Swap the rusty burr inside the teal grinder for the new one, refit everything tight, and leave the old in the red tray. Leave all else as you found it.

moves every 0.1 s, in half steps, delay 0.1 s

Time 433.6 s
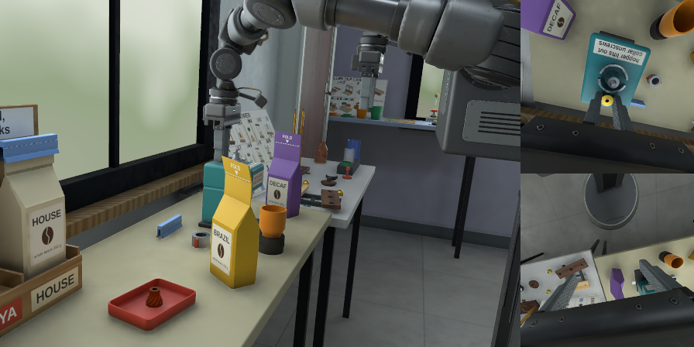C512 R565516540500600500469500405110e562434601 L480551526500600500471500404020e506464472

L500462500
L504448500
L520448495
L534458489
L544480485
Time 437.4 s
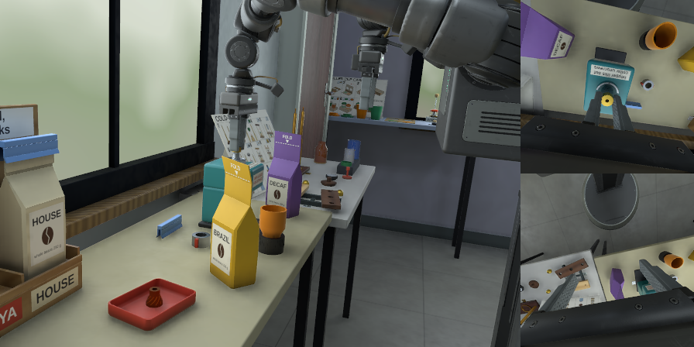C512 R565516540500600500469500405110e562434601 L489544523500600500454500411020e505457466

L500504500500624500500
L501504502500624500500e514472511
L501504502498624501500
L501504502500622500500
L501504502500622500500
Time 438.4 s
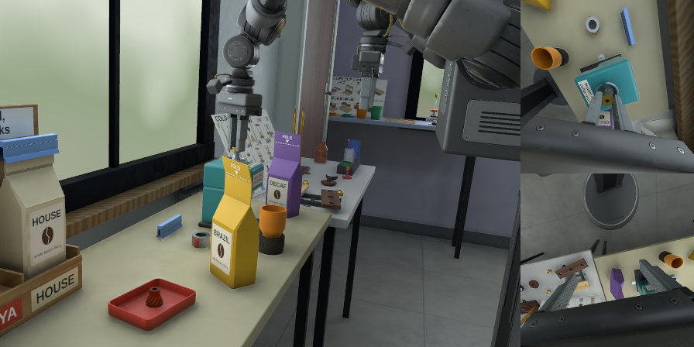C512 R565516540500600500469500405110e561434601 L489544523500600500445500584020e511446470

L503502501500564500500
L503502501500546500500
L503502501500540500500e498504501
L503502501500540500500
L503502501500546500500e498504501
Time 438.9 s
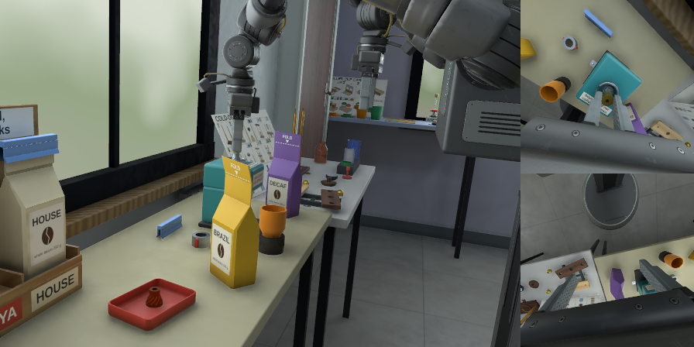C512 R565516540500600500469500405110e562434601 L489544523500600500492500600020e511446470

L503502501500572500500e498504501
L503502501500600500500e498504501
L503502501500618500500e499502503
L502502499500624500500e498504501
L502502499500624500500e500500500
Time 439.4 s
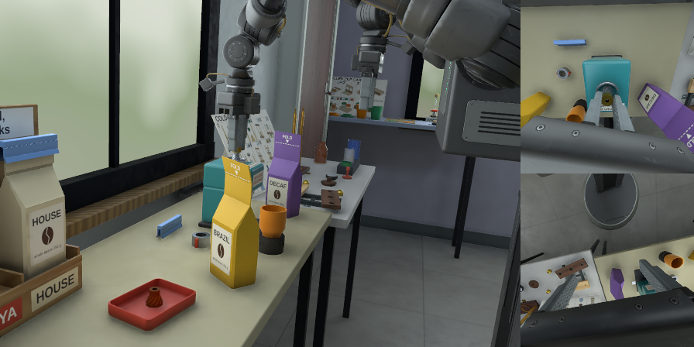C512 R565516540500600500469500405110e562434601 L489544523500600500563500578020e511446470

L502502499500622500500e501500502
L502502499498622501500e499504503
L502502499500622500500
L502502499500622500500e501500502
L502502499500620500500e498504501
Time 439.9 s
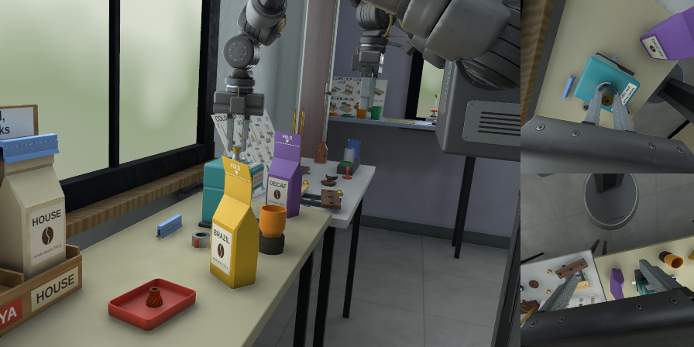C512 R565516540500600500469500405110e562434601 L489544523500600500599500485020e511446470

L500502500500622500500e497504499
L500502500500622500500e499502503
L500502500500624500500
L500502500500616500500
L500502500500576500500
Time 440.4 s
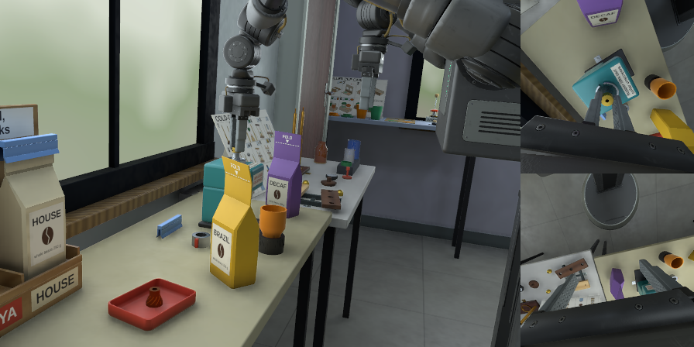C512 R565516540500600500469500405110e562434601 L489544523500600500537500407020e511445470

L500502500500532500500
hold
hold
L500502500500500500510
L500502500500500500509
hold
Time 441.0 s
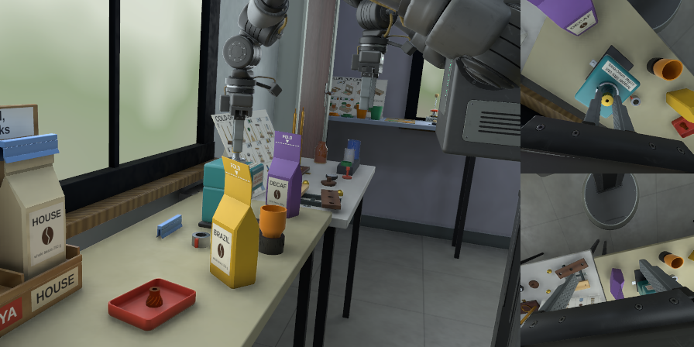C512 R565516540500600500469500405110e562434601 L489544523500600500514500401020e513443471

L500502500500498500500
L500500500500490500500
L500498500500454500500
L500498500500414500500
L500500500500390500500
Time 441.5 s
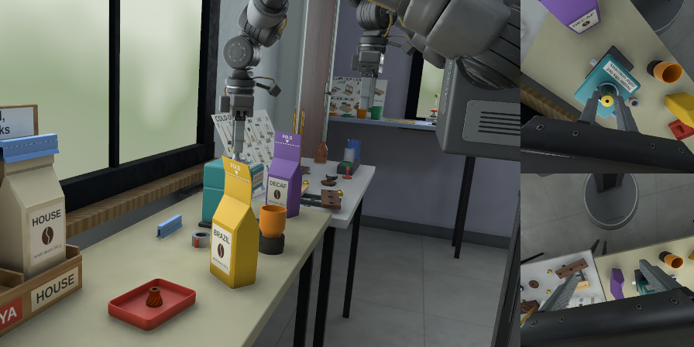C512 R565516540500600500469500405110e562434601 L489544523500600500525500403029e512444471

L500500500500382500500
L500500500500382500500
L500500500498382501500
L500500500498382501500
L500500500500382500500
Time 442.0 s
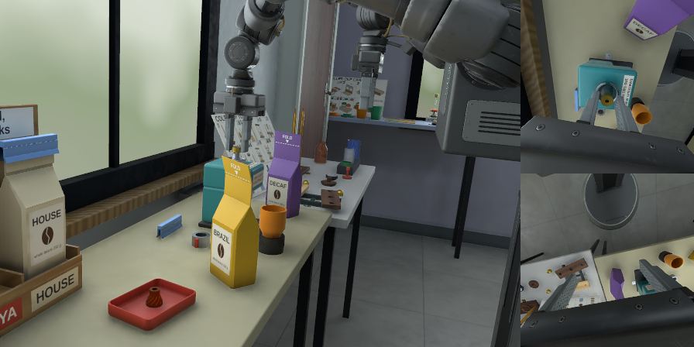C512 R565516540500600500469500405110e562434601 L489544523500600500594500466029e508451468

L500500500501384502500
L500500500501384502500e491520495
L500500500500382500500e497506499
L500500500500382500500e501500502
L502500499500382500500e500500500
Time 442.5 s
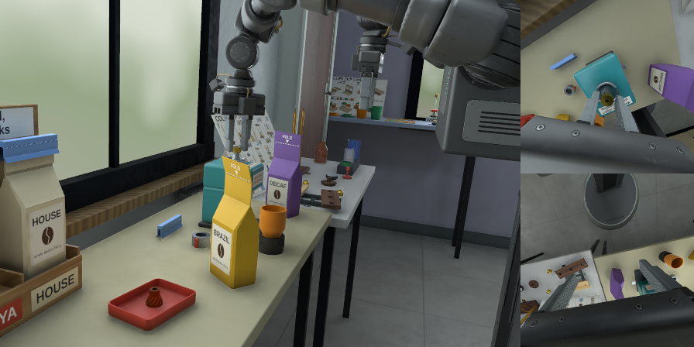C512 R565516540500600500469500405110e561434601 L489544523500600500579500562029e506456467

L502500499500384500500e500500500
L500500500500384500500e500502500
L500500500500384500500e501498502
L500500500500384500500
L500500500500382500500e500498500
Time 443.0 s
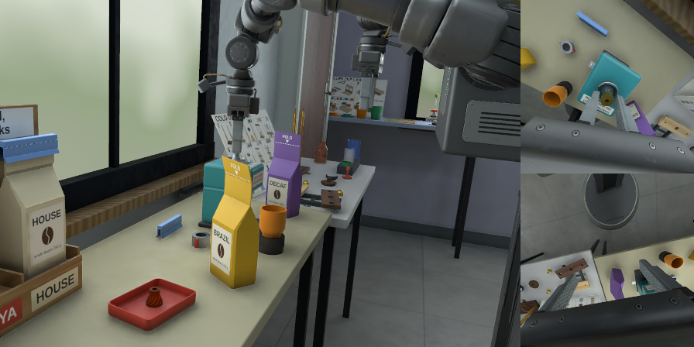C512 R565516540500600500469500405110e562434601 L489544523500600500490500599029e506456467

L499500498500382500500e501498502
L500498500500382500500e503494503
L502500499500382500500e502498504
L502500499500384500500e501498502
L500498500500382500500e500500500
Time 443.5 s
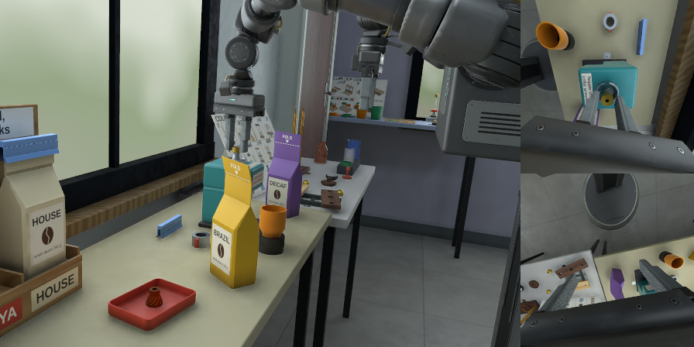C512 R565516540500600500469500405110e562434601 L489544523500600500411500545029e506456467

L500500500500380500500e498504501
L500500500500380500500e501500502
L500500500500382500500
L500500500500382500500e498506501
L500500500500390500500e498504501
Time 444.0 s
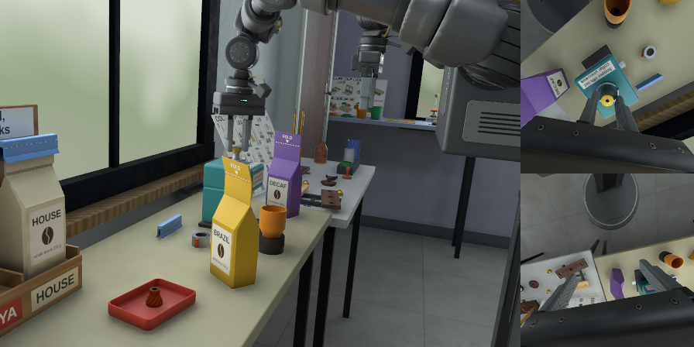C512 R565516540500600500469500405110e562435601 L489544523500600500414500448029e506456466

L500500500500428500500
L502500499500468500500
hold
L500498500500500500471
hold
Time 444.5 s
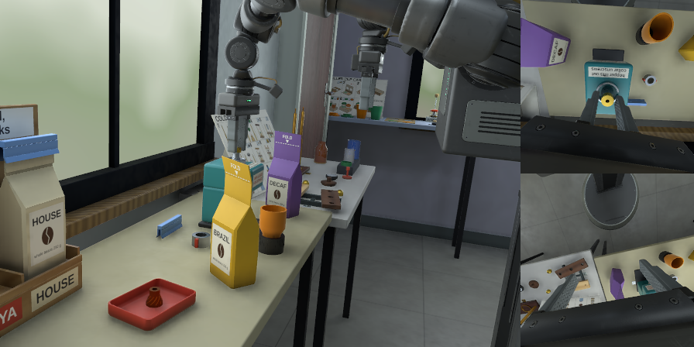C512 R565516540500600500469500405110e562434601 L489544523500600500452500412029e505457466

L500500500
hold
hold
hold
L502500499500508500500
L500500500500546500500
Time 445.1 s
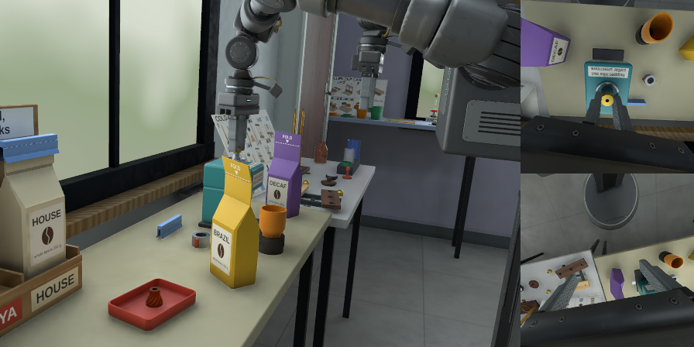C512 R565516540500600500469500405110e562434601 L489544523500600500452500412020e505457466

L500500500500590500500e510476507
L500500500500616500500
L500500500500622500500
L500500500500622500500e515470509
L500500500500622500500
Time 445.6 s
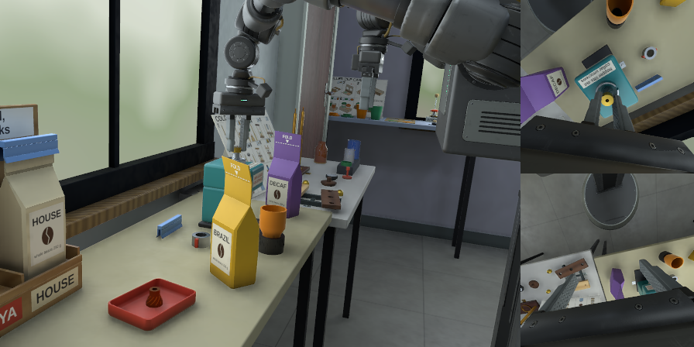C512 R565516540500600500469500405110e561434601 L489544523500600500407500464020e507452467

L500500500500622500500
L500500500500622500500
L500500500500620500500e510484507
L500500500500622500500e502496499
L500502500500622500500
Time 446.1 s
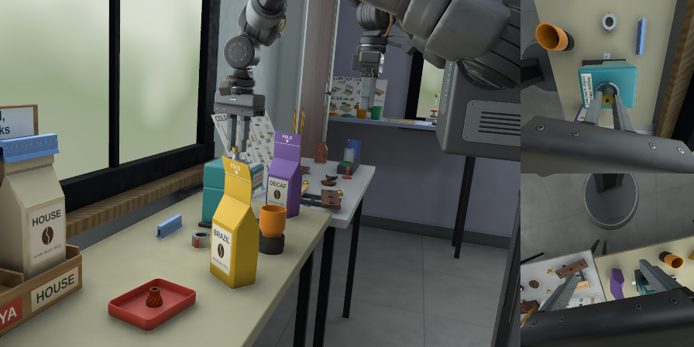C512 R565516540500600500469500405110e562434601 L489544523500600500422500563020e511446470

L500502500500622500500e501500502
L500502500500622500500e497506499
L500502500500622500500
L500502500500624500500e501500502
L500502500500622500500e496506502
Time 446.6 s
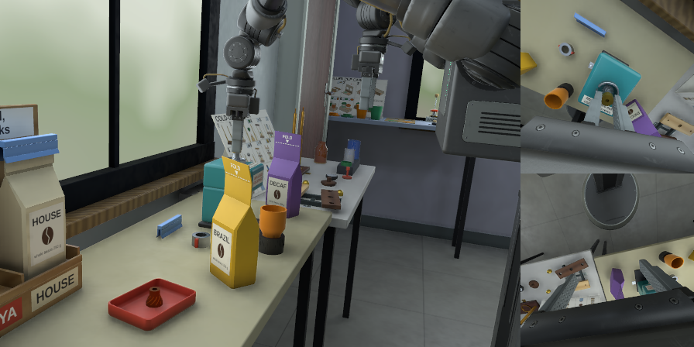C512 R565516540500600500469500405110e562434601 L489544523500600500515500599020e511446470

L500502500500620500500e498504501
L500502500500622500500e499502503
L500502500498622501500e499504503
L500502500498622501500
L500502500500620500500e502500504
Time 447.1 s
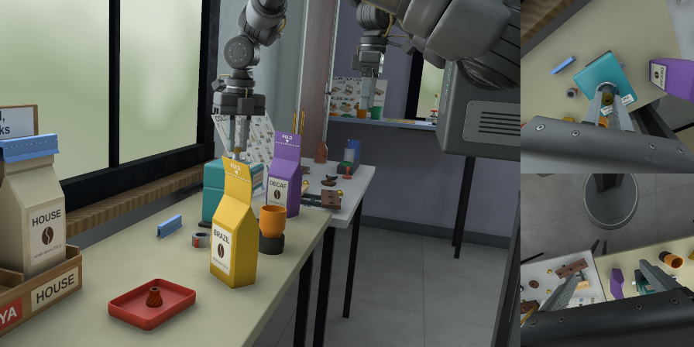C512 R565516540500600500469500405110e562434601 L489544523500600500593500536020e510446469

L501502502500622500500e498504501
L501502502500622500500e498504501
L501502502500624500500e501500502
L501502502500622500500e498504501
L501502502500622500500
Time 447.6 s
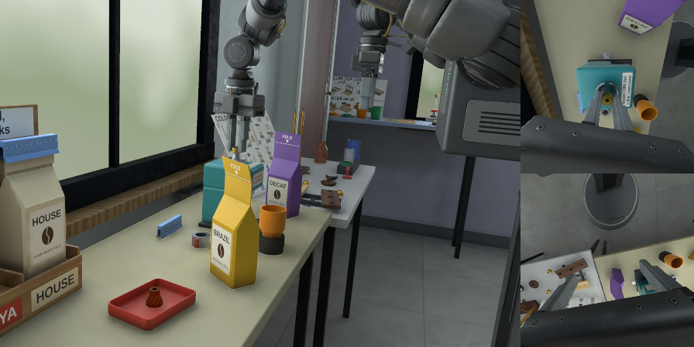C512 R565516540500600500469500405110e562434601 L489544523500600500578500438020e511446470

L501502502500622500500
L500502500500616500500
L500502500500578500500
hold
hold
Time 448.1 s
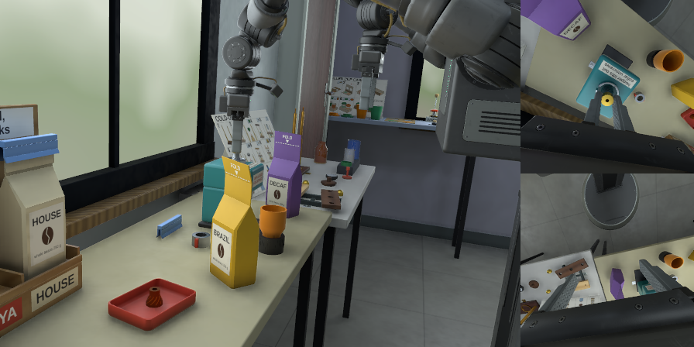C512 R565516540500600500469500405110e561434601 L489544523500600500496500400020e513443472

hold
hold
L502502499500500500510
L502502499500500500509
hold
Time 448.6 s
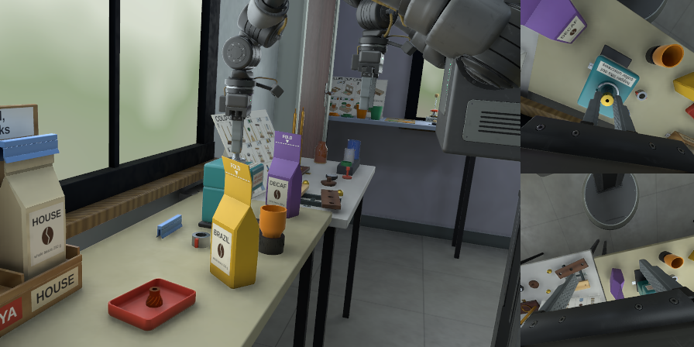C512 R565516540500600500469500405110e561434601 L489545523500600500493500400029e513443472

L498498501
L500498500500474500500
L500498500500430500500
L500500500500394500500
L500500500500380500500
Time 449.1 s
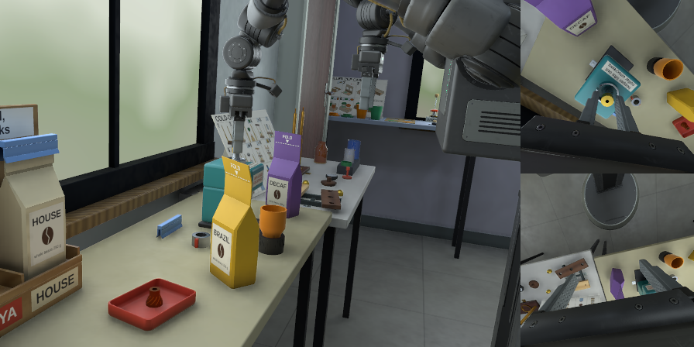C512 R565516540500600500469500405110e562434601 L489544523500600500522500403029e512444471

L500500500500378500500
L500500500500378500500
L500500500498380501500
L500500500498378501500
L500500500501378502500
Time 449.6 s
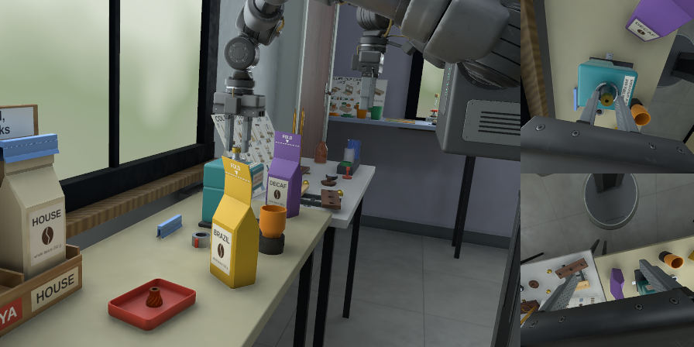C512 R565516540500600500469500405110e561434601 L489544523500600500595500470029e508451468

L500502500501378502500
L500500500500380500500e492522497
L500500500500380500500e497510499
L502500499500378500500e500500500
L502500499500380500500e500500500
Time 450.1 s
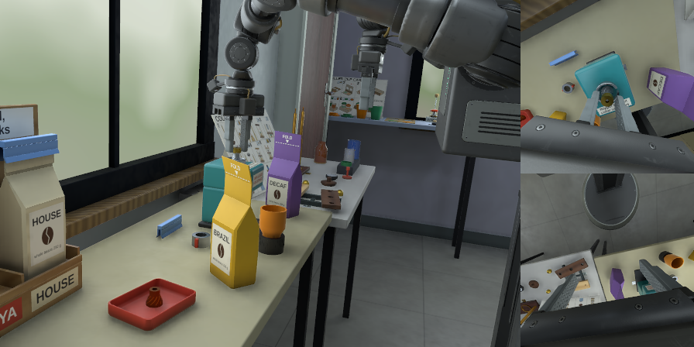C512 R565516540500600500469500405110e562434601 L489545523500600500574500567029e506456467

L500498500500378500500e501498502
L500500500500378500500e501498502
L500500500500380500500e501498502
L500500500500380500500e500500500
L500500500500380500500e500502500
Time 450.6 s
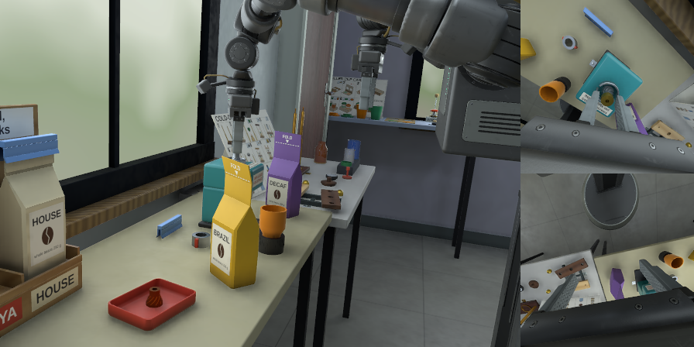C512 R565516540500600500469500405110e562434601 L489545523500600500490500599029e506456467

L500500500500378500500e500500500
L500500500500378500500e500500500
L500498500500378500500e501498502
L500500500500378500500e501498502
L502500499500378500500e500500500
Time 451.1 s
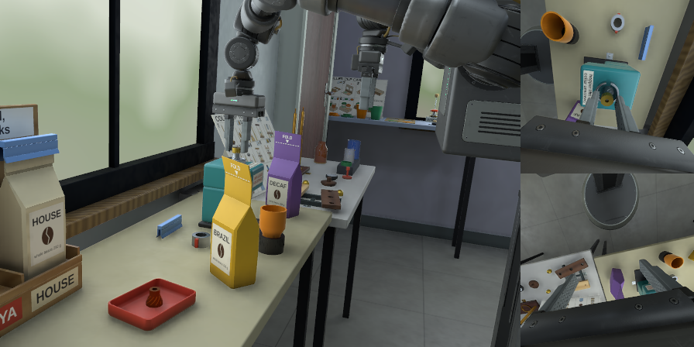C512 R565516540500600500469500405110e562434601 L489544523500600500405500531029e506456467

L502500499498380501500e499502498
L500500500500378500500e498504501
L500500500500380500500e501498502
L500500500500380500500
L500498500500404500500e497508499
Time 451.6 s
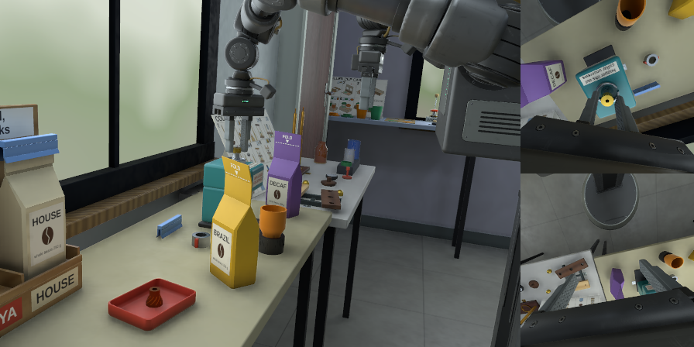C512 R565516540500600500469500405110e562434601 L489545523500600500425500434029e506456467

L500500500500446500500
hold
hold
L502500499500502500471
hold
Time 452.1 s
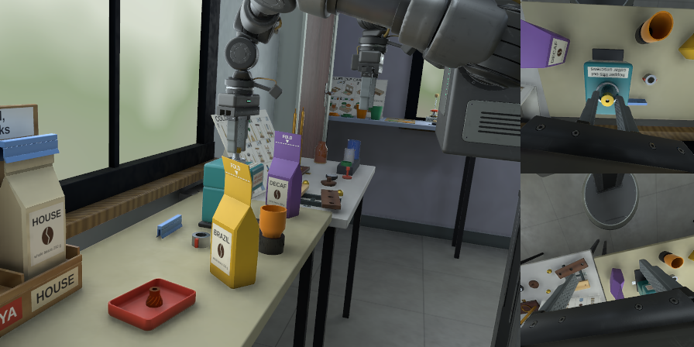C512 R565516540500600500469500405110e562434601 L489545523500600500451500413029e505457466

hold
hold
hold
hold
L500498500500524500500
L500498500500568500500
